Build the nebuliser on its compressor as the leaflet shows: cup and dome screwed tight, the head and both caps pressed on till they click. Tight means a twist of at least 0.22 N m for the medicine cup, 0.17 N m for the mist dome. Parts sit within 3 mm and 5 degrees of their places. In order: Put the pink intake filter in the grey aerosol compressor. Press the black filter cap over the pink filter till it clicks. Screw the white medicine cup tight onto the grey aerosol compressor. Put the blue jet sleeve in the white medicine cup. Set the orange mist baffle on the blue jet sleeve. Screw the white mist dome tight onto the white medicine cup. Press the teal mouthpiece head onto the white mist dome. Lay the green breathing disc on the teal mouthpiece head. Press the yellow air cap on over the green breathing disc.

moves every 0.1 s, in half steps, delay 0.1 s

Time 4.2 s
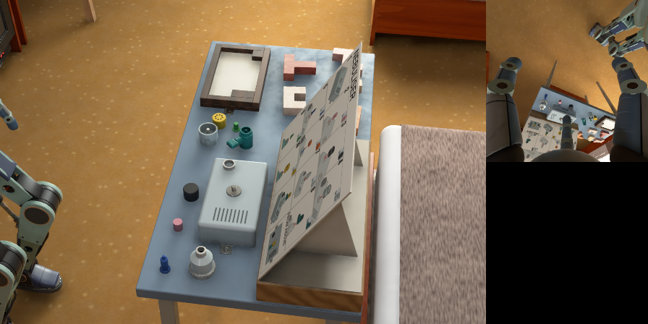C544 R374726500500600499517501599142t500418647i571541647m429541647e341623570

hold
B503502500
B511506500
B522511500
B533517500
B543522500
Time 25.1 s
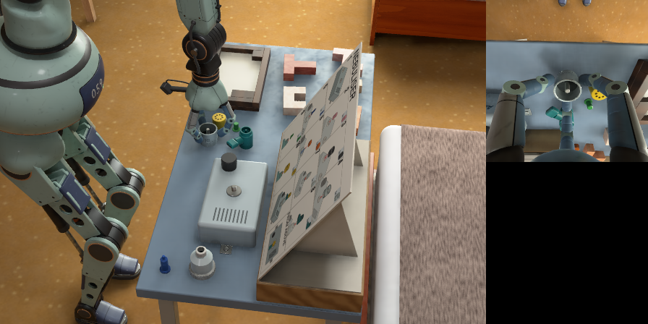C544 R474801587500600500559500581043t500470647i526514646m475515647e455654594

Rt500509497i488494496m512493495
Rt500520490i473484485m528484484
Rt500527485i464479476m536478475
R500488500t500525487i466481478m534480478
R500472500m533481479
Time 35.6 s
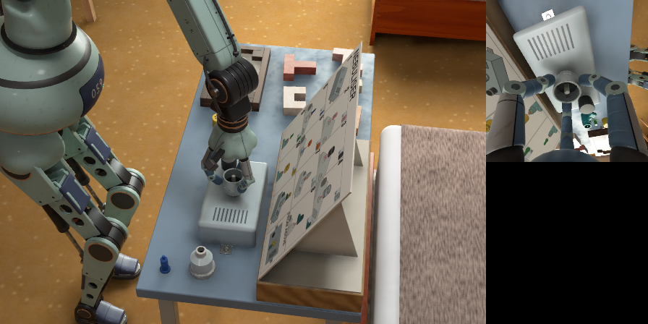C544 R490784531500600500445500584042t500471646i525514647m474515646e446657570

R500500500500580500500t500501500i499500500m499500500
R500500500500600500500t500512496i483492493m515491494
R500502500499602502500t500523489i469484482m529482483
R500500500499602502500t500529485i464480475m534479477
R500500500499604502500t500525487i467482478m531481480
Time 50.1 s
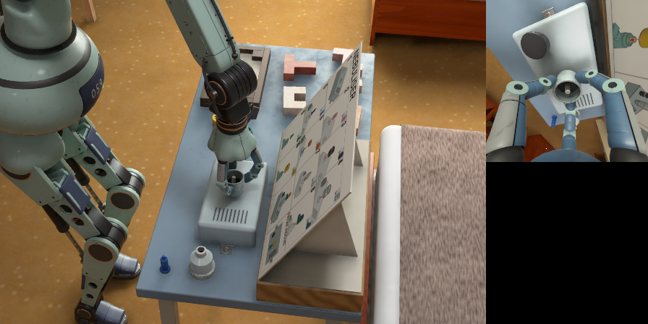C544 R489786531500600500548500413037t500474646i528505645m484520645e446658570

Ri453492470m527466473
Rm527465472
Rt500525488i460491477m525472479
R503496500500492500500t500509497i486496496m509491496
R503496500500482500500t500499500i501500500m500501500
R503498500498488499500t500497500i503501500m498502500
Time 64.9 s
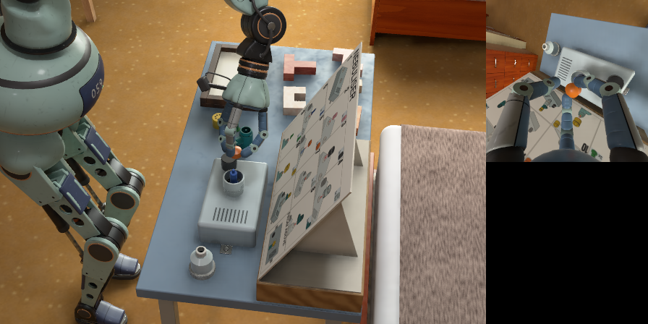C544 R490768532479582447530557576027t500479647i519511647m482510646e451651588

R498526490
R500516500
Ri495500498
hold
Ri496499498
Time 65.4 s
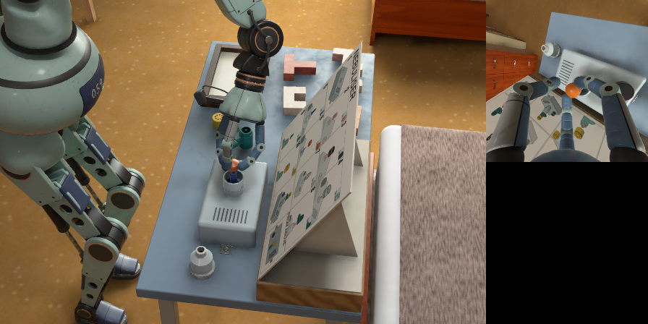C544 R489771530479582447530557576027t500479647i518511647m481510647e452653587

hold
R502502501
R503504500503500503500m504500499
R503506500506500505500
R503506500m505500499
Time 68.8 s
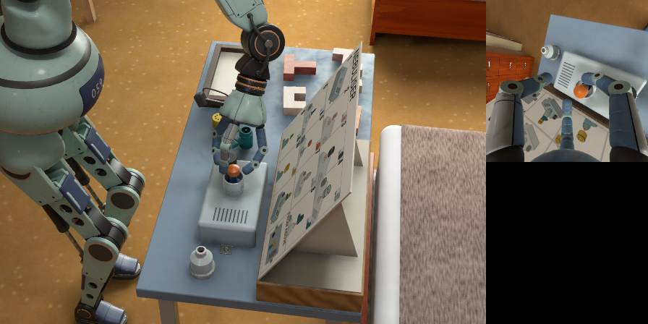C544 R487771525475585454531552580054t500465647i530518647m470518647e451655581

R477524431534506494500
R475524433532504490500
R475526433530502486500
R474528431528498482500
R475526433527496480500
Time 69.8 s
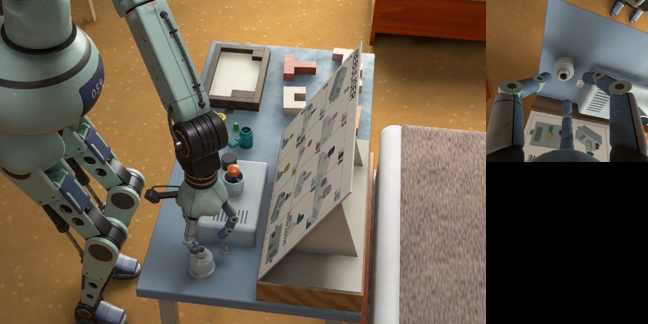C544 R475786492499600499536501593055t500464647i531518647m470518647e437671549

hold
hold
hold
R500516500
R499534502
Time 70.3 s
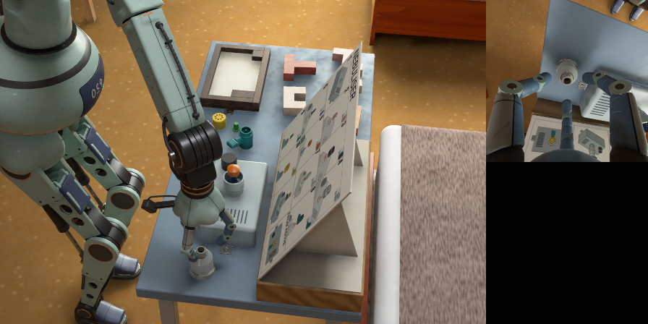C544 R475788492500600500536500593055t500464647i531518647m470518647e438672548

R499544502
R499544502
R500538500
R498534499t500506500i494497500m505497500
R497522500t500504499i496497499m504497499
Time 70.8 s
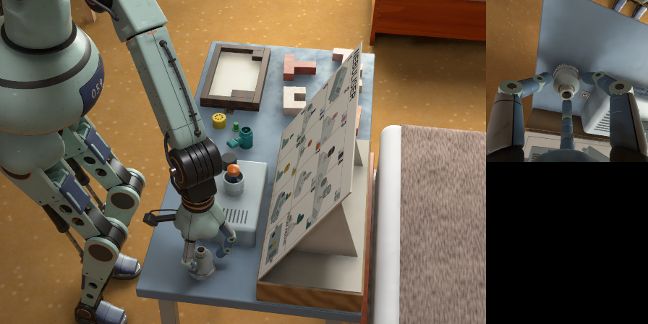C544 R475799492500600500536500593055t500465647i531518647m470518647e439680546

R499508502t500515495i482489493m518489493
Rt500505500i496497500m504498500
R500500500t500500501i499500501m500500501
Rt500513496i483490493m517491493
Rt500526487i468481479m532481479
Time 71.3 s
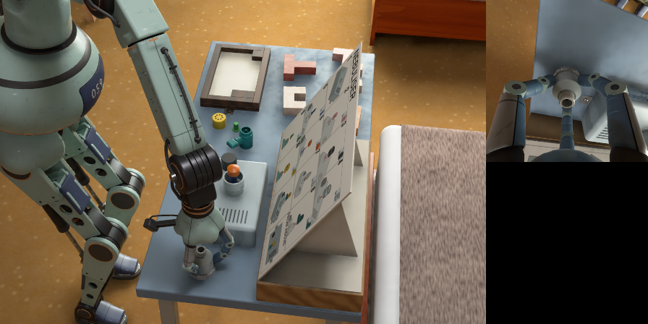C544 R475801492500600500536500593041t500471646i524514646m476514646e439680546

R500498500t500532482i462478471m538478471
R500488500m536479473
R502472501
R502454504500496500500t500530483
R505438512500490500500
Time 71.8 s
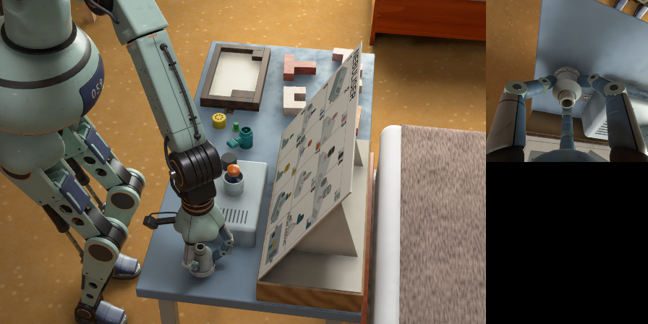C544 R475796492500600500536500593036t500474645i523514645m478513645e439676547

R512428533500476500500
R521424553500462500500
R524428564500456500500
R527432571502456501500
R528434573502456501500
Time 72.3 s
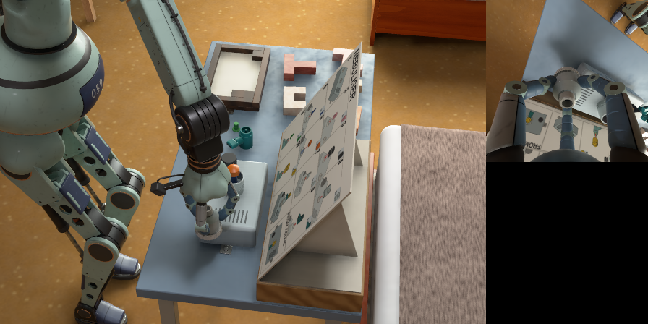C544 R479777504500600499507501600036t500474645i523514645m478513645e438658560

R528434573502456501500
R527436574502456501500
R527442574501454498500
R528470573503454500500
R524504564502458501500
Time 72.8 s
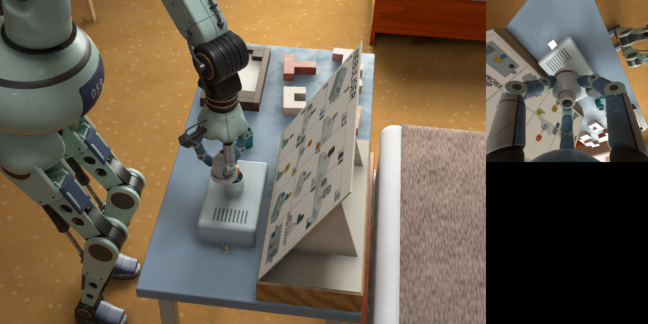C544 R487761525501600499465501594036t500474645i523514645m478513645e437646574

R515540538502464501500
R505560512500474500500
R500556500501486498500
R498538499
R500518500
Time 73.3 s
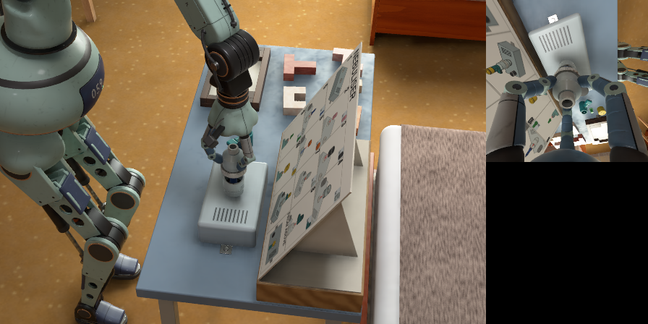C544 R490772532500600500443500582036t500474645i523514645m478513645e442651573

Rt500529484i464477472
R500500500
hold
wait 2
R500504500
R500508500500502500500
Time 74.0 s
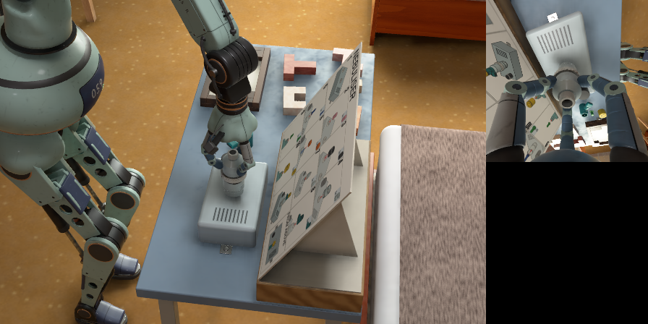C544 R490773532500600500443500582036t500474645i523513645m478513645e442651573

R500512500500516500500
R500512500499530502500
R499510502499536502500
R500508500500534500500
R500504500500520500500
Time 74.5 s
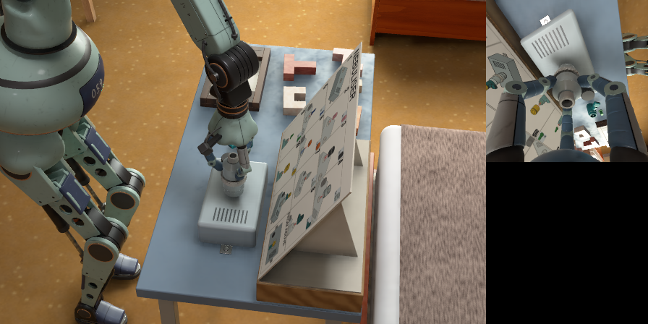C544 R490776532500600500462500592036t500473645i523513645m478513645e443653572

R500504500500508500500
hold
hold
R500502500500544500500
R500502500500588500500
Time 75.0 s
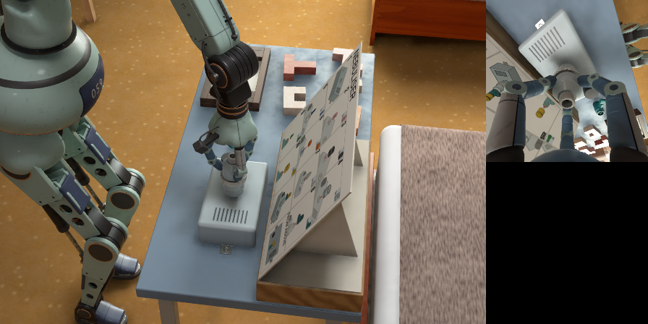C544 R490776532500600499472501596036t500474645i523513645m478513645e443653572

R500502500500602500500
R500502500500604500500
R500502500500604500500
R500502500500606500500
R500502500500606500500
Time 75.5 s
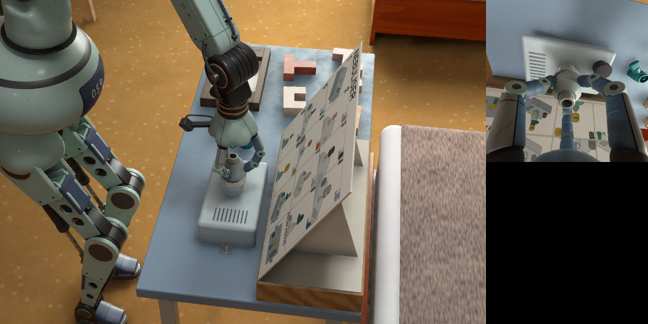C544 R490776532500600500563500577036t500473645i523513645m478513645e443653572

R500502500500604500500
R500502500500604500500m535478475
R500502500500606500500
R500502500500606500500
R500502500500604500500
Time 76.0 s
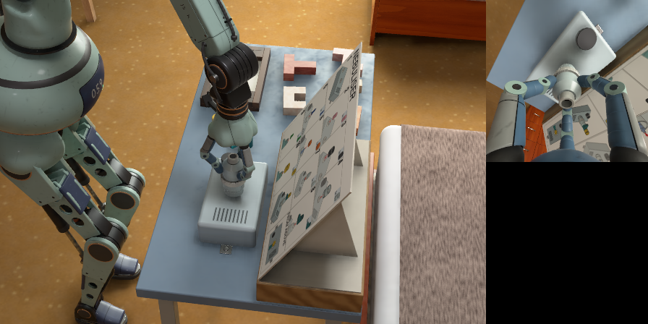C544 R490776531500600500599500489036t500473645i523513645m478513645e443653572

R500502500499604502500
R500502500499606502500
R500502500500604500500
R500502500500606500500
R500502500500606500500
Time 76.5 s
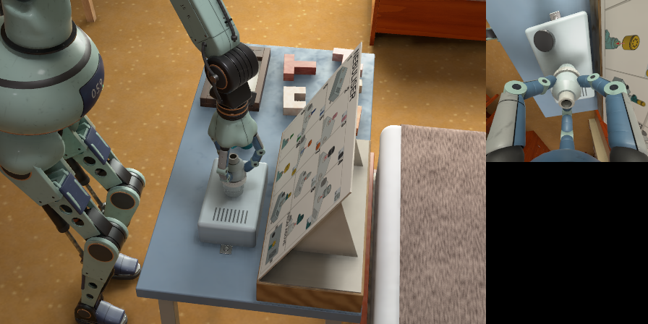C544 R490776531500600500546500411036t500473645i523513645m478513645e443653572

R500502500500606500500
R500502500499604502500
R502502501499604502500
R502502501500606500500
R500502500500604500500
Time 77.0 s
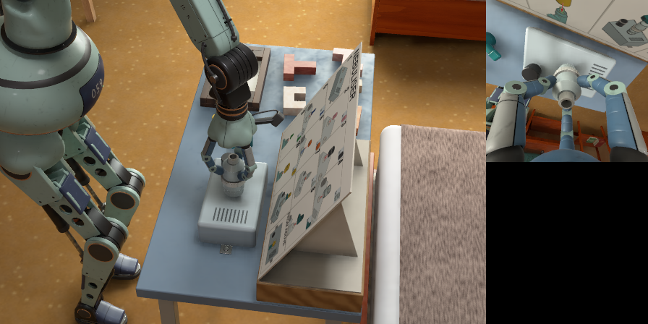C544 R490777531500600500450500413036t500473645i523513645m478513645e443653572

R502502501500604500500
R502502501499604502500
R502502501499606502500
R502502501500606500500
R502502501500606500500
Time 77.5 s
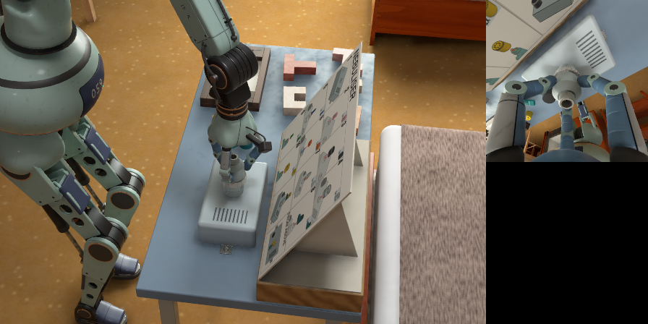C544 R490777532500600499400500494036t500473645i523513645m478513645e443653572

R502502501500598500500t500523489i471481481m528483483
R501502498500560500500t500508497i489493496m510494496
Rt500499500i500501500m499500500
Rt500498500i501502500m498501500
R501504498500490500500i501501500
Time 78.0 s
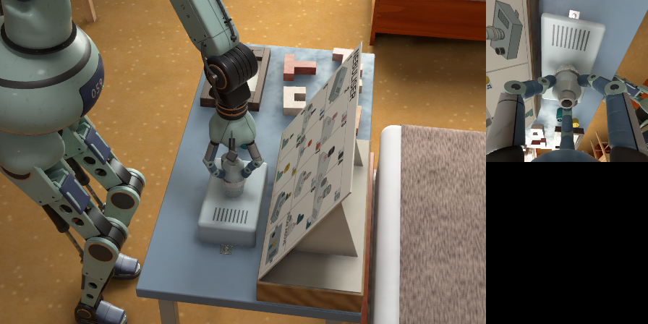C544 R490777532500600500412500548040t500471645i525514646m477514645e444653572

R501502498500452500500
R500500500500410500500
R500500500500392500500t500501500
R500500500501392498500
R501500498501392498500
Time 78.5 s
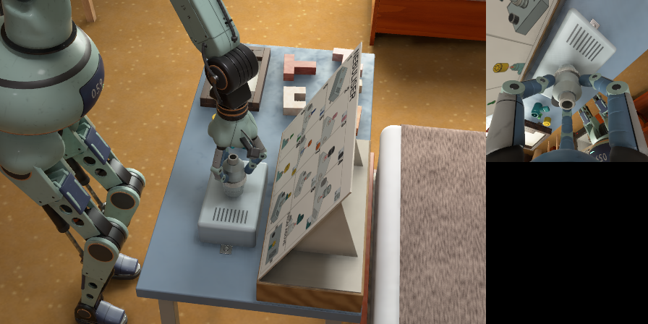C544 R490777532500600500401500484042t500471645i525515646m475514645e444653572

R501500498500390500500i499499500
R500500500500390500500m502500500
R500500500500390500500
R500500500501390498500
R500500500501390498500
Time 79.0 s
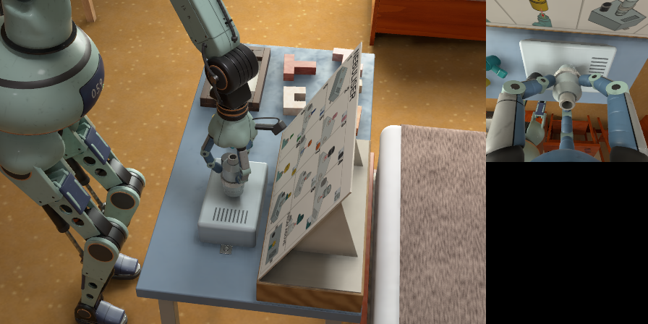C544 R490777532500600499463499407042t500471645i525515646m475514646e444653572

R500500500500390500500i500499499m503500499
R500500500500390500500
R500500500500390500500
R501500498500392500500
R502500501502390501500i499499500m503499499
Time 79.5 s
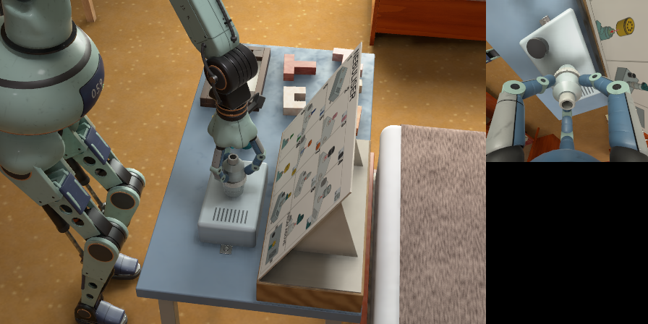C544 R490777532500600499561499421042t500471645i525515645m476515645e444653572

R500500500502390501500
R500500500501390498500
R500500500501390498500i499500500
R500500500500390500500
R500500500500390500500t500501499m503500499
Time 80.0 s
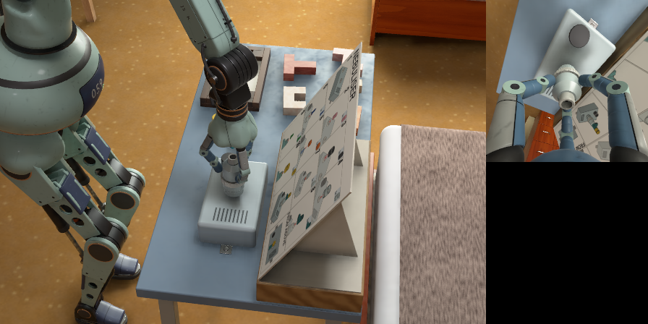C544 R490777531500600500599500511042t500471645i525515645m476514645e444653572

R500500500500390500500i500499500m503500499
R499500502500390500500
R499500502500390500500
R500500500500390500500t500501500
R500500500501390498500
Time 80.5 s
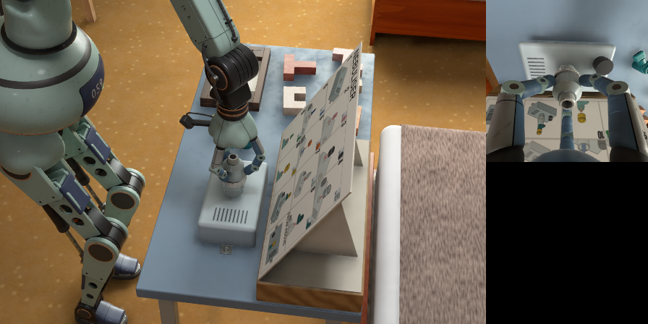C544 R490777532500600500541500591042t500471645i525515645m476514645e444653572

R500500500501390498500i499498500
R500500500500392500500t500501500
R499500502500398500500m503500500
R499500502500436500500
hold
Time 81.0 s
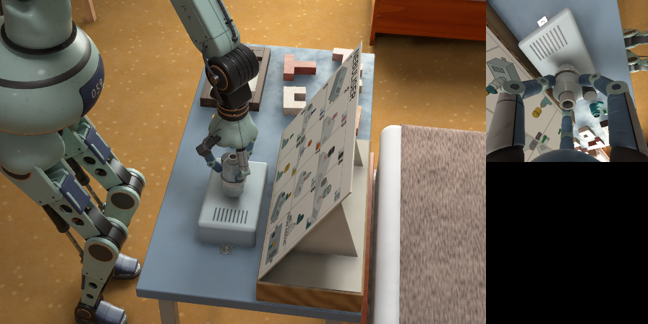C544 R490777532500600500448500585041t500471645i526514646m476514645e444653572

R500502500500496500500i498499499
hold
hold
Rt500503500i494497499m506497499
R498500499500498500500t500516494i478488490m521488490
Rt500527487i466480478m534480478
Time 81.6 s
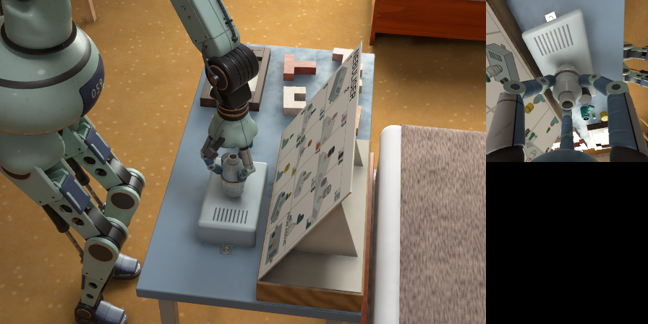C544 R490777532500600500444500583038t500472645i524514645m477513645e444653572

R500500500500506500500t500530484i463478473m538479472
R500500500500542500500
R500500500500582500500
R500500500500602500500i463480473
R500500500499606502500
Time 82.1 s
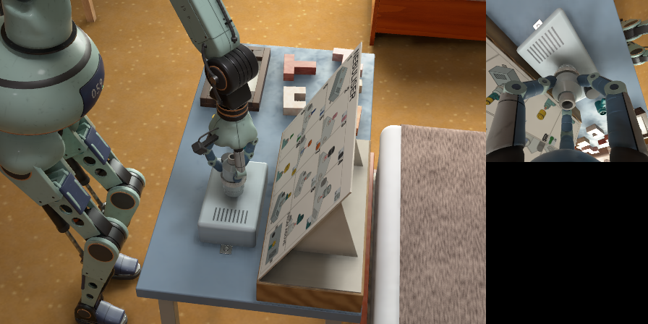C544 R490777532500600500491500600036t500473645i524512645m478512645e444653572

R498500499499606502500
R500500500500604500500
R500500500500604500500
R500500500500606500500
R499500502499606502500
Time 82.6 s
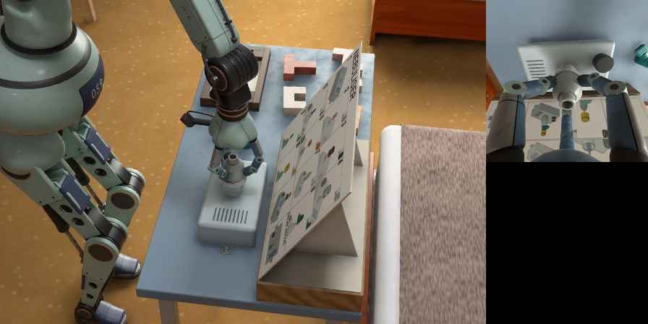C544 R490777531501600500579500562036t500474645i524512645m478512645e444653572

R499500502499606502500
R499500502500604500500
R499500502500604500500
R500500500500606500500
R502500501500606500500i462481474
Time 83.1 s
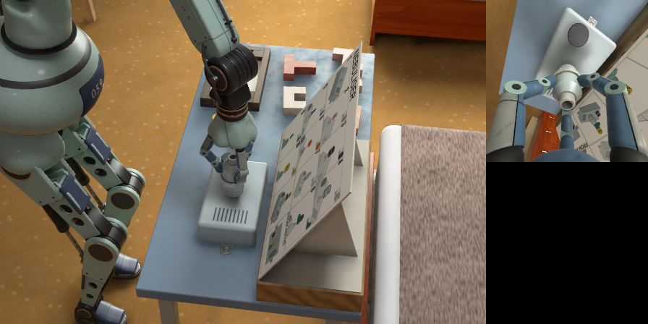C544 R490777531500600499595500468036t500474645i524512645m478512645e444653572

R502500501500606500500
R502500501500604500500
R502500501500604500500
R502500501500606500500
R502500501500606500500
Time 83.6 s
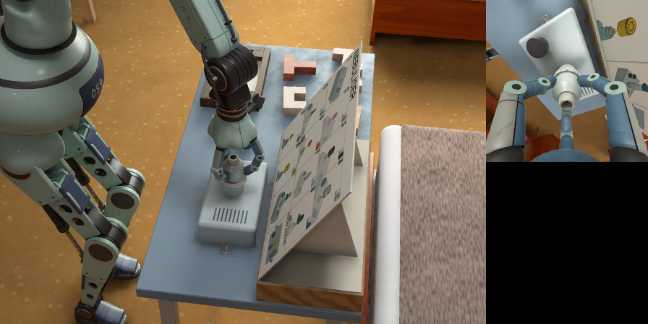C544 R490778531500600500525499403036t500474645i523513645m477512645e444653572

R502500501500606500500
R502500501500604500500
R502500501500598500500
R503500500500562500500
hold
